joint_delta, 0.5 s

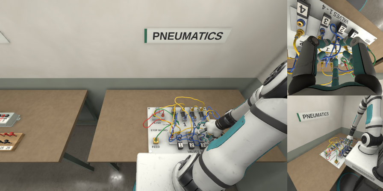R joints 46 22 135 23 32 -130, 326 -204 172, 7 23 -97, 44 87 23, 55, tips 0 -33 147, 31 -10 147, 19 26 147, -23 35 147, -37 -12 147. Torso joints 842. Base. Camera 17 186 933, 64 0 -77, 0 -100 0

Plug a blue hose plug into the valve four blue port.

R491439435380613916494t500500500i500501500m501500500r504492500l506502500 B500500500
